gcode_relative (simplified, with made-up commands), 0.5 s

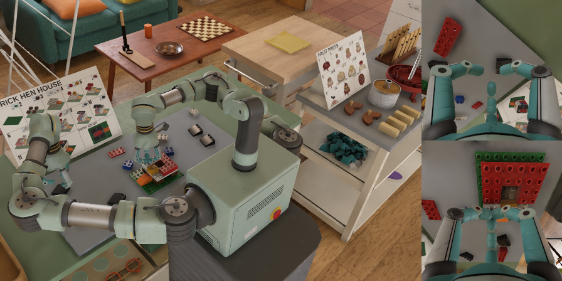R 461 13 916, 0 -1 -100, -86 50 0, 0, tips 0 -8 134, 7 4 135, -7 4 134. L 532 317 950, 0 0 -100, 43 90 0, 32, tips 0 24 132, 21 -12 132, -20 -12 132. Base. Camera -456 632 1965, 53 -54 -65, -68 -73 6

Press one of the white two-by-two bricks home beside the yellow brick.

T1 G91 G1 X0.0 Y0.4 Z-10.2 A0.0 B0.0 C0.0 S0.4
T1 M100 (thumb) 0.0 -0.1 -1.1
T1 M100 (index) -2.1 -1.1 -1.1
T1 M100 (middle) 2.1 -1.0 -1.0
T2 G91 G1 X0.0 Y0.0 Z0.0 A0.0 B0.0 C0.0 S31.9
